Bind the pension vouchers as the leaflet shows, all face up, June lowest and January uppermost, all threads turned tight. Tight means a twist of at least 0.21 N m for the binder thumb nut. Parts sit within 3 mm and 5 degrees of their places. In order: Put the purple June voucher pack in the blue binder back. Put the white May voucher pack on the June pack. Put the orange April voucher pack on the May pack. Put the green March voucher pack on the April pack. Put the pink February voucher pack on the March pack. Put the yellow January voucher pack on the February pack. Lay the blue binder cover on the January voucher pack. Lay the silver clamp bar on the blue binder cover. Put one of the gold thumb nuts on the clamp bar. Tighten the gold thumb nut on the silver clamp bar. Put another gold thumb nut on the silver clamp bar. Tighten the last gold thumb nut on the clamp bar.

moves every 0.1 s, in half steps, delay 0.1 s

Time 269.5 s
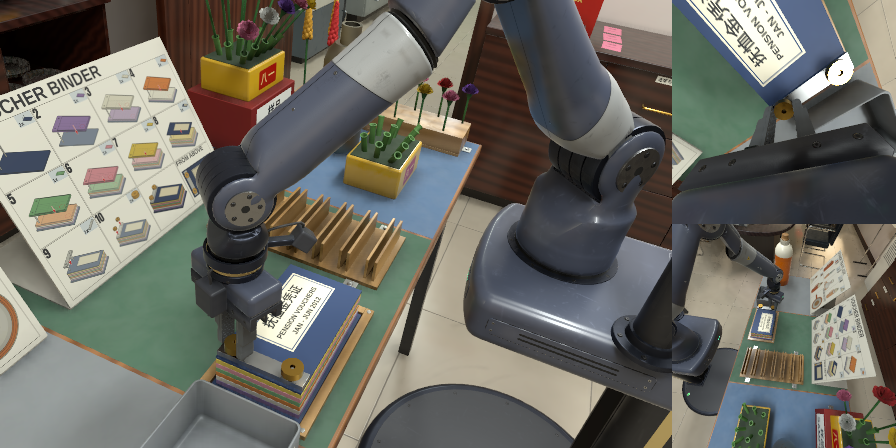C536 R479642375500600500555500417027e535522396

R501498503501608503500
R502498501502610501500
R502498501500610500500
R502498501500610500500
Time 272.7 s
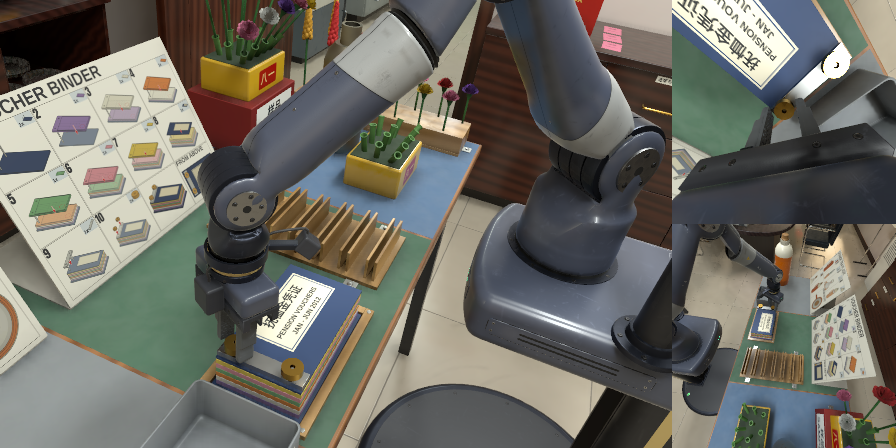C536 R479642375499600500576501435035e535522396

R502498501500396500500
R502498501500398500500
R501498503500398500500
R501500503500398500500
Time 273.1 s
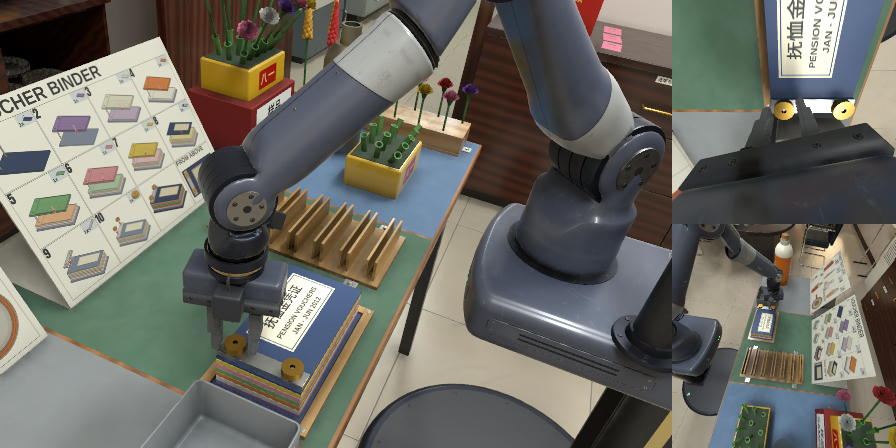C536 R479642375499600500600501507035e535522396

R502500501500398500500
R502498501500398500500
R502498501500396500500
R502498501500396500500
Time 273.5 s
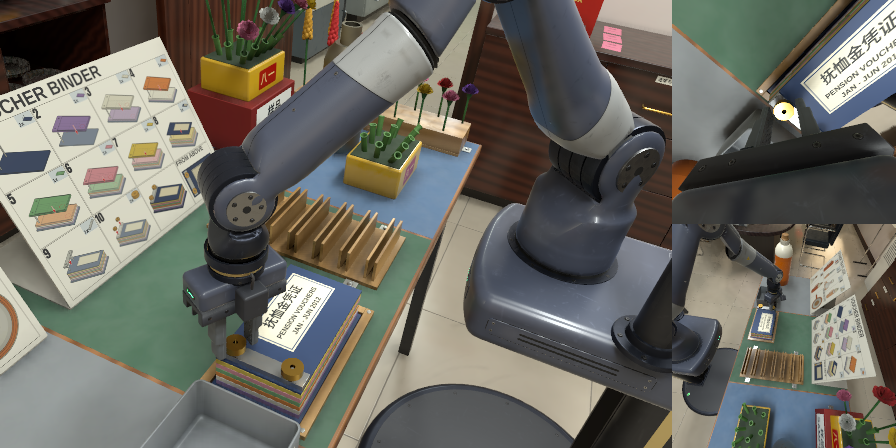C536 R479642375500600500565500576035e535522396

R502498501500406500500
R502498501500442500500
R500498500500480500500
hold
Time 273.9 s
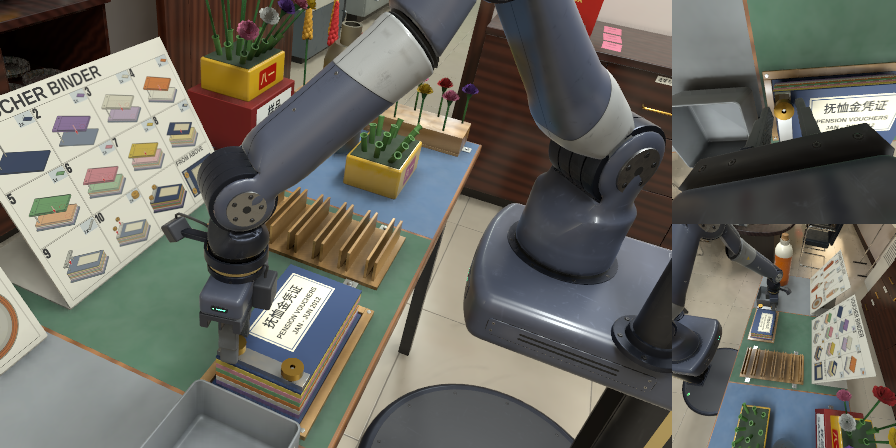C536 R479642375500600500515500599035e535522396

hold
R503500503500540500465
R503500503499580502500
R502498501499592502500
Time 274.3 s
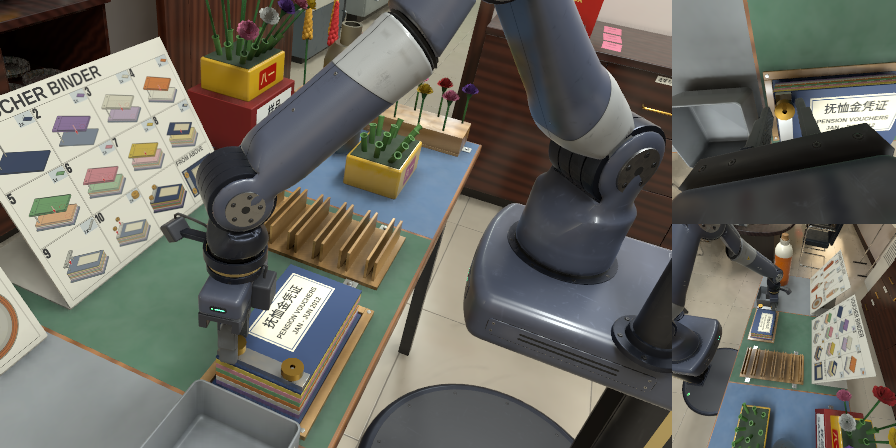C536 R479642375500600500535500594031e535522396

R502498501500592500500
R502498501500592500500
R502498501500592500500
R502498501500594500500
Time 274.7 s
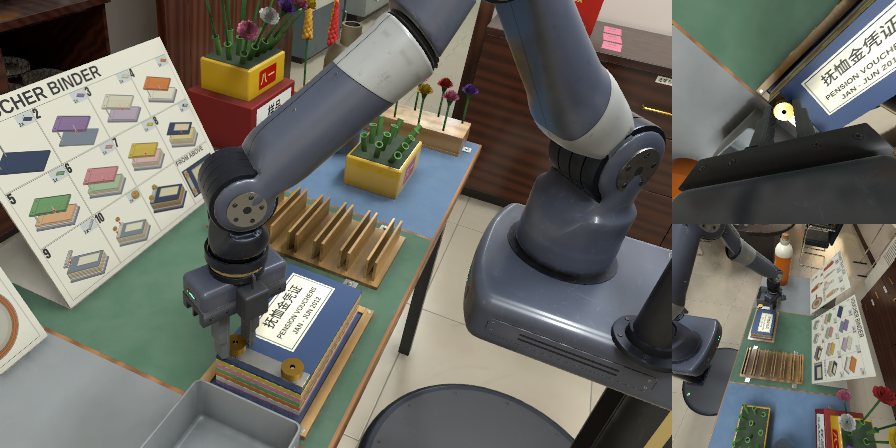C536 R479642375499600500587500548027e535522396

R502498501500592500500
R502498501500592500500
R500498500500594500500
R500498500500594500500
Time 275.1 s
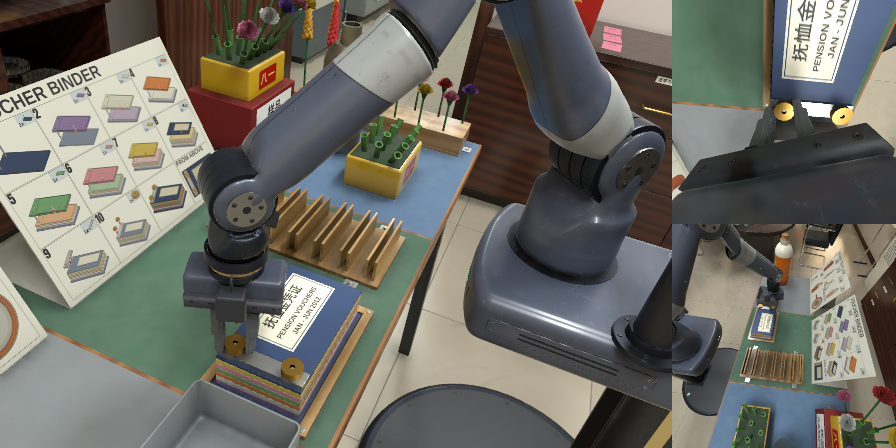C536 R479642375500600500598500480027e535522396

R500498500499588502500
R500498500499574502500
R500498500500562500500
R500498500502554501500
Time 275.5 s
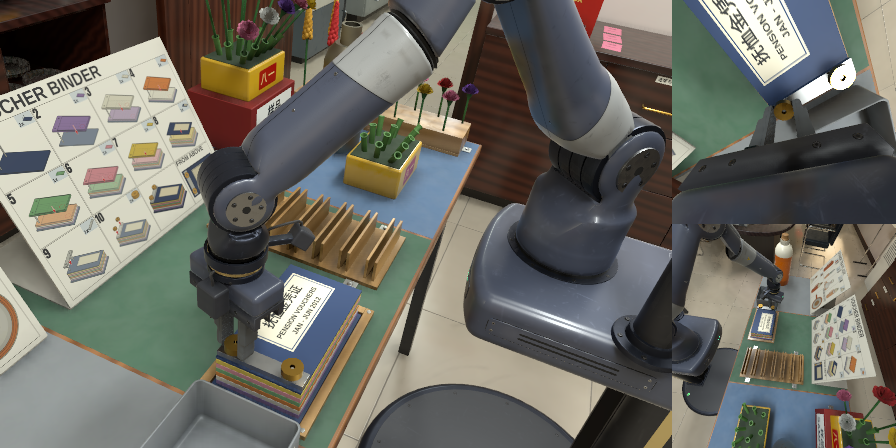C536 R479642375500600500568500427027e535522396

R500498500501550503500
R500498500499538502500
R500498500499524502500
R500498500499518502500
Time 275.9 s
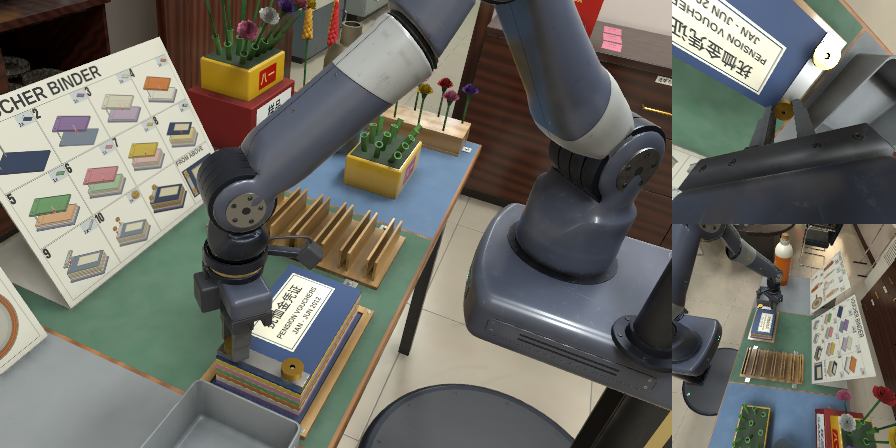C536 R479642375500600501541501409027e535522396

R500498500499518502500
R500498500500518500500
R500498500500520500500
R500498500499532502500
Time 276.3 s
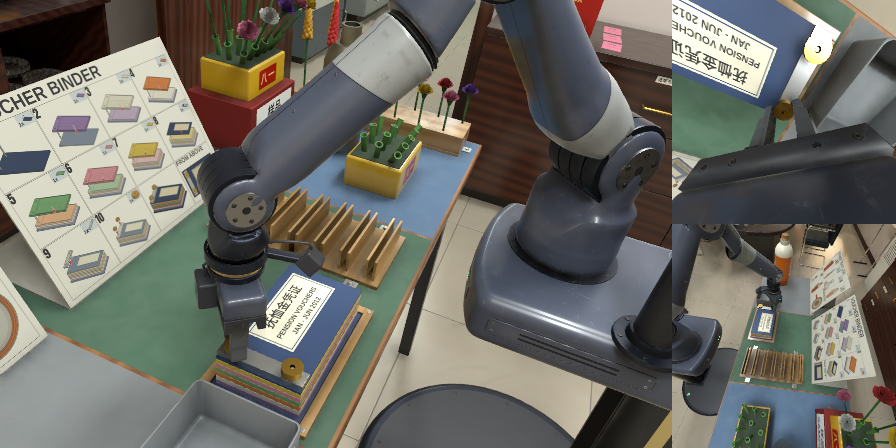C536 R479642375500600501528500404027e534522396

R500498500499544502500
R500498500499550502500
R500498500499554502500
R500498500499554502500
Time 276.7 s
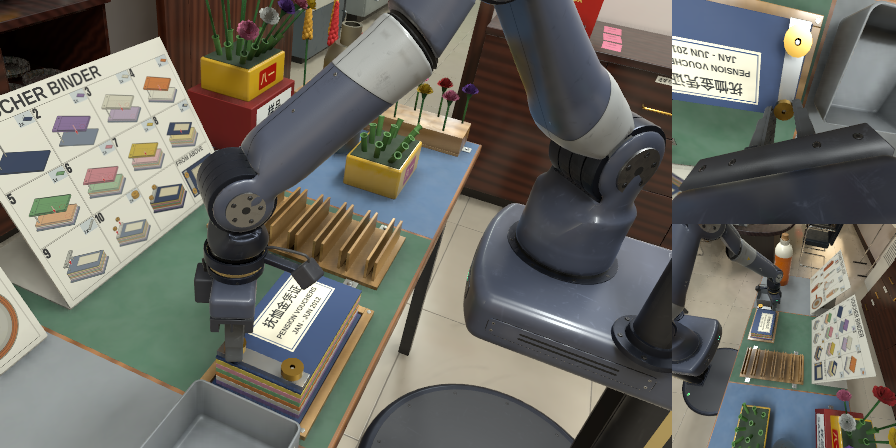C536 R479642375500600500495500400027e535522396

R500498500500550500500
R500498500500538500500
R502498501499524502500
R502496501499518502500
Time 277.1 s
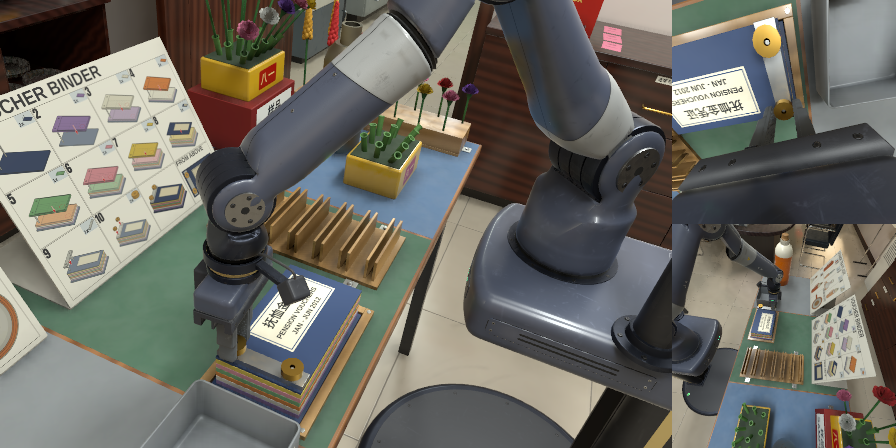C536 R479642375500600500464500407027e535522396

R502496501500518500500
R502498501500518500500
R502498501500520500500
R502498501500532500500
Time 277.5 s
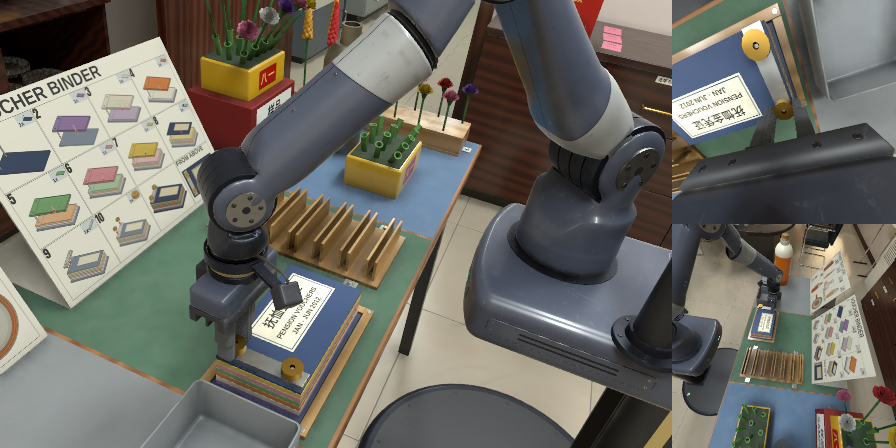C536 R479642375500600500451500413027e535522396

R502498501500544500500
R502498501500538500500
R502498501500526500500
R502498501500520500500
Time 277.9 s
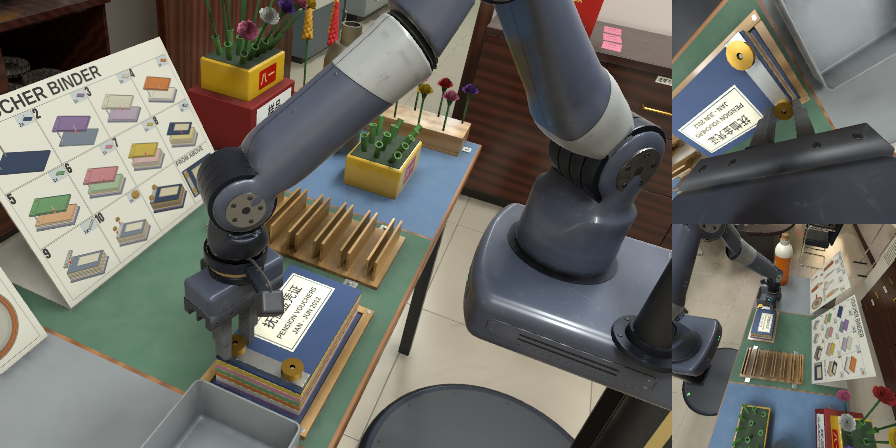C536 R479642375500600500430500428026e535522396

R502498501500518500500
R502498501500518500500
R502498501499518502500
R502498501499518502500
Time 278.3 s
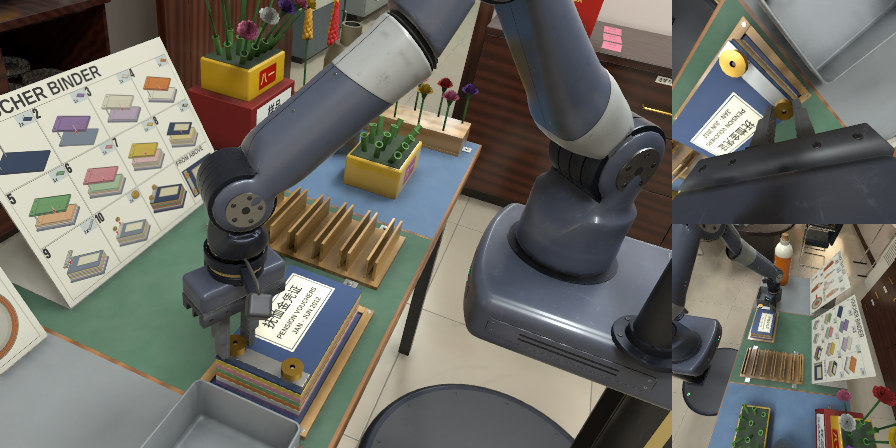C536 R479642375500600500421500438026e535522396

R502498501500518500500
R502496501500518500500
R502496501500518500500
R502496501500518500500
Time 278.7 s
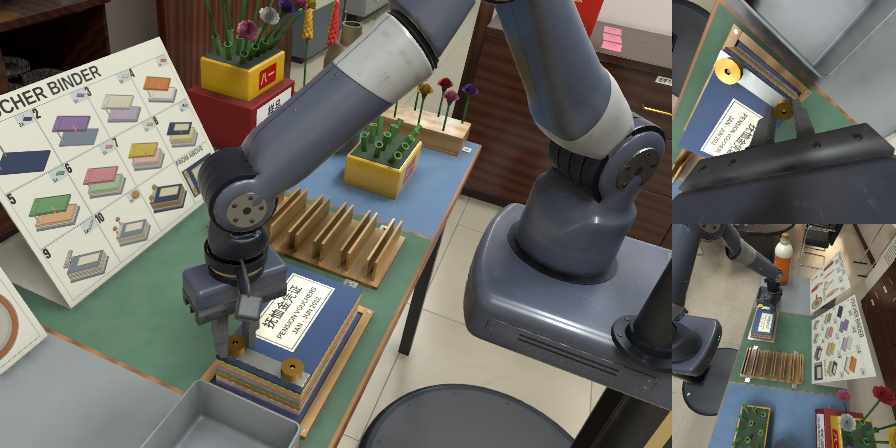C536 R479642375500600500414500449026e535522396

R502498501500496500500
hold
R502498501500496500500
hold
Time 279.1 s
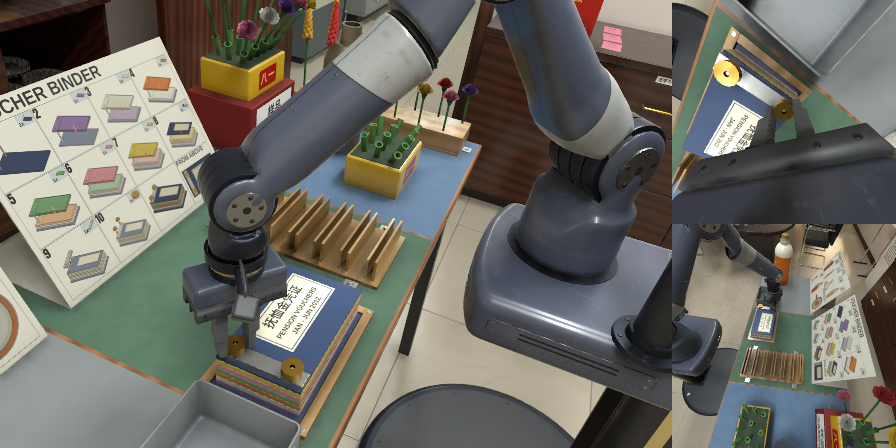C536 R479642375500600500414500449026e535522396

hold
R502498501500526500500
R502498501500554500500
R502498501500566500500
R502498501500566500500
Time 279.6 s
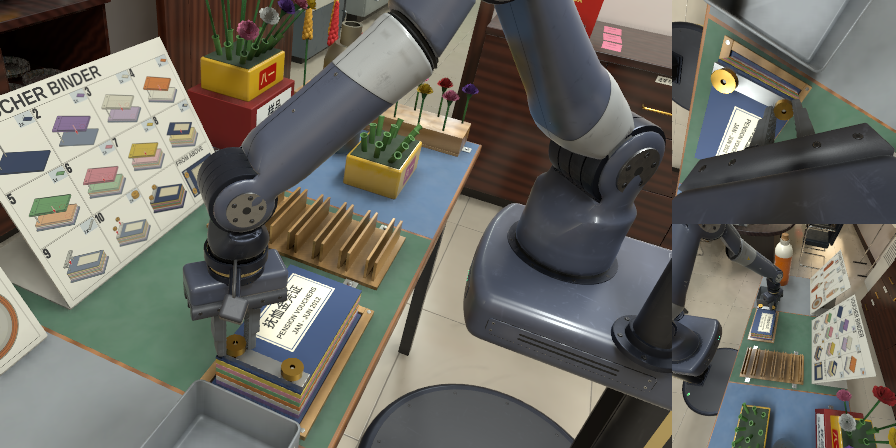C536 R479642375500600500404500473026e535522396

R502498501500568500500
R502498501499562502500
R502498501499540502500
hold
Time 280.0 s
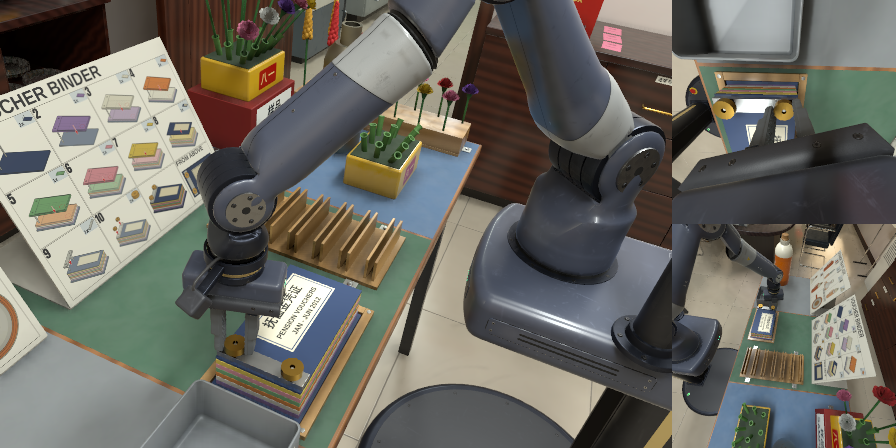C536 R479642375500600500402500518026e535522396

hold
R502498501500502500511
hold
hold
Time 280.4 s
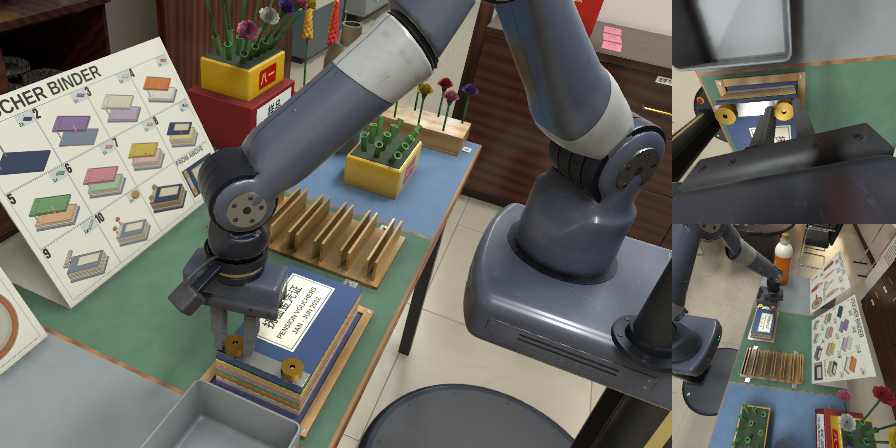C536 R479642375500600500402500521032e535522396

hold
R501494503
R501474503
R506450502500500500517
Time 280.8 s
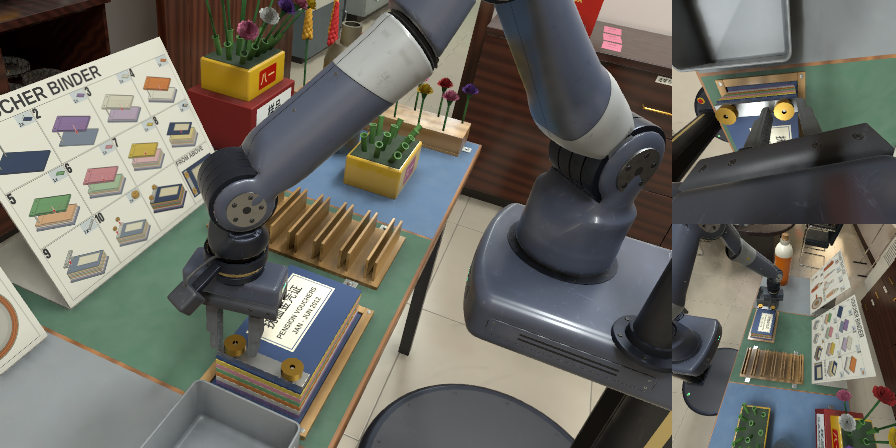C536 R479641375500600500402500521037e536521397

R519430506
R533422509500500500529
R536428512
R529446509
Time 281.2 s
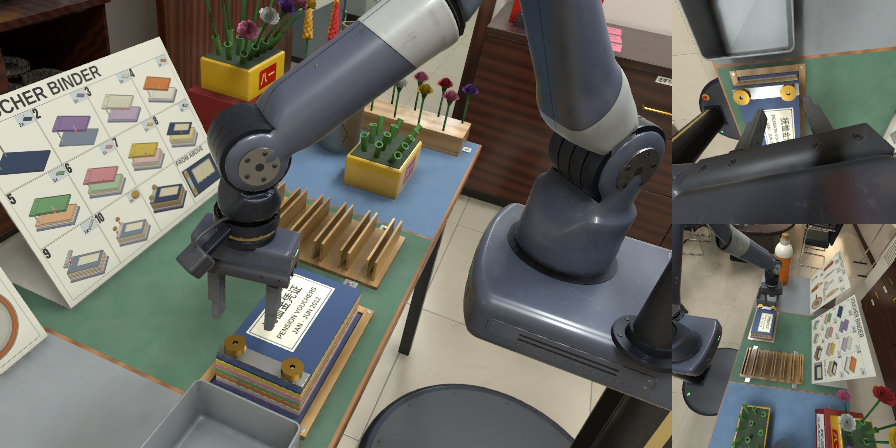C536 R484626376499600500402499521063e546511401

R516470504
hold
hold
hold
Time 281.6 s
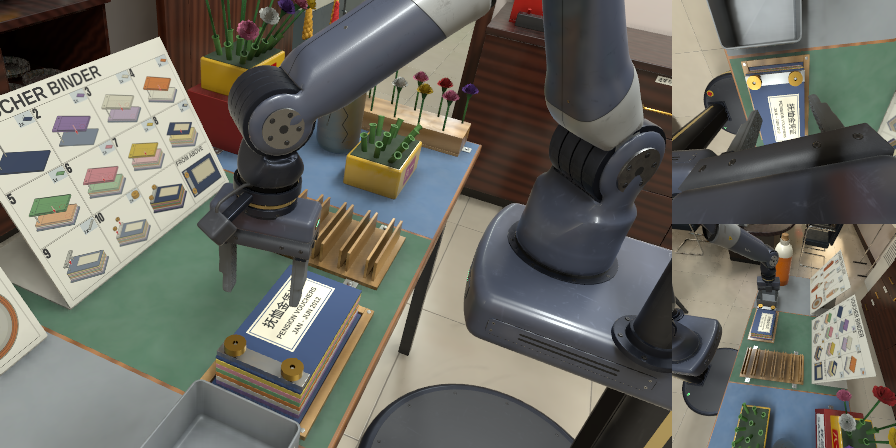C536 R487621377500600500402500521070e549509401

R501498503
hold
hold
hold
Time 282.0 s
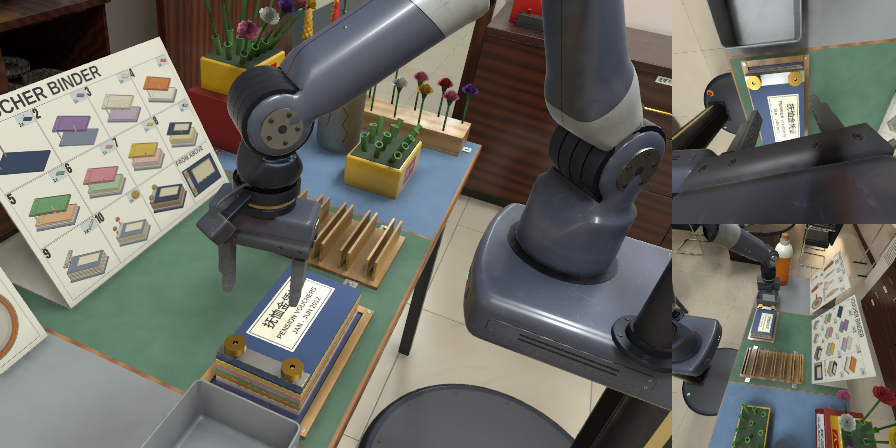C536 R487621377500600500402500521070e549509402

hold
hold
hold
hold
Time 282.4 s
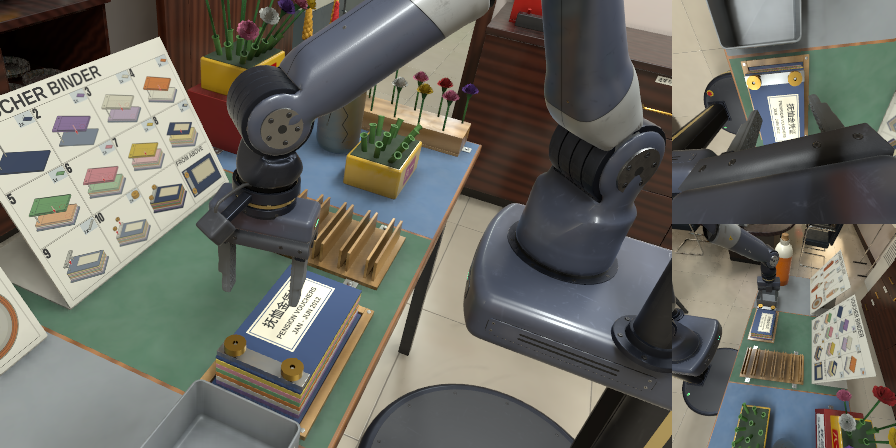C536 R487621377500600500402500521070e549509402

done
